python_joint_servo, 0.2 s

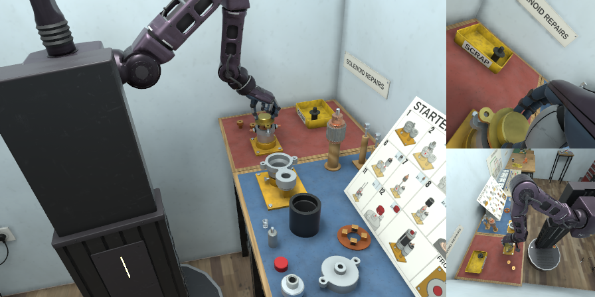R joints -1 131 -75 137 -149 47 -10, 118 -507 118, 0 0 -100, -23 -97 0, 37, tips 12 14 105, 20 64 105, 5 65 105, -9 36 47, -18 35 42. Torso joints 712. Base. Camera -776 -179 645, 81 -16 -56, -27 -96 -11
arm.servo_j([-0.021, 2.285, -1.302, 2.399, -2.593, 0.822, -0.175])
arm.gripper.move(0.037)
arm.move_thumb(0.012, 0.014, 0.105)
arm.move_index(0.020, 0.064, 0.105)
arm.move_middle(0.005, 0.065, 0.105)
arm.move_ring(-0.009, 0.036, 0.047)
arm.move_little(-0.018, 0.035, 0.042)
torso.move(0.712)
base.move(0.000, 0.000, 0.000)

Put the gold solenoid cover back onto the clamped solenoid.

arm.servo_j([-0.020, 2.259, -1.303, 2.390, -2.603, 0.839, -0.169])
arm.gripper.move(0.023)
arm.move_thumb(0.013, 0.029, 0.102)
arm.move_index(0.019, 0.056, 0.104)
arm.move_middle(0.005, 0.057, 0.103)
arm.move_ring(-0.009, 0.036, 0.046)
